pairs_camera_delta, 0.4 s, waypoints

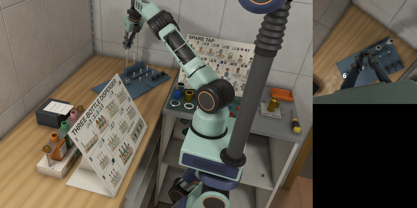R -164 -338 1628, -27 60 75, 79 -31 53, 17. Base. Camera 1722, 7 -82 -57

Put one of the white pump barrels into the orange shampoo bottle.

position x=-66 y=+53 z=-129 rotation rx=+1.4 ry=-18.2 rz=-12.7 grip=-16 | base forward=+0 left=+0 turn_left=+0.0
